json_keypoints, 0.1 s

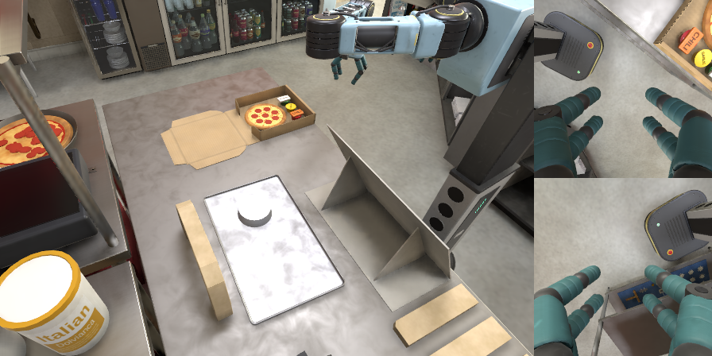R 382 -216 162, 0 0 -100, -87 50 0, 46, tips 19 -31 131, 19 31 131, -19 31 131, -19 -31 131. L 377 203 195, 0 0 -100, 87 50 0, 47, tips 18 31 131, 19 -31 131, -19 -31 131, -19 31 131. Base. Camera -383 1000 811, 58 -36 -73, -52 -85 0
{"right": {"points": [381.3, -216.1, 282.2, 410.5, -232.3, 162.3, 353.2, -199.6, 162.0], "thumb": [18.5, -31.4, 130.9], "index": [18.6, 30.7, 130.8], "middle": [-18.6, 31.0, 130.9], "ring": [-18.6, -31.0, 131.2]}, "left": {"points": [377.0, 202.7, 315.1, 406.1, 219.4, 195.2, 348.4, 186.0, 195.1], "thumb": [18.4, 31.4, 131.4], "index": [18.6, -31.5, 131.4], "middle": [-18.6, -31.4, 131.2], "ring": [-18.6, 31.3, 130.8]}, "base": [0.0, 0.0, 0.000]}

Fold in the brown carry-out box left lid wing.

{"right": {"points": [381.9, -216.6, 281.8, 411.0, -232.7, 161.9, 353.8, -200.1, 161.8], "thumb": [18.5, -31.6, 130.9], "index": [18.6, 30.3, 130.8], "middle": [-18.6, 30.6, 131.1], "ring": [-18.6, -30.4, 131.3]}, "left": {"points": [377.7, 202.2, 315.2, 406.8, 219.0, 195.3, 349.1, 185.6, 195.2], "thumb": [18.3, 32.3, 131.4], "middle": [-18.6, -32.0, 131.2], "ring": [-18.6, 31.6, 130.8]}, "base": [18.5, -16.5, 0.066]}
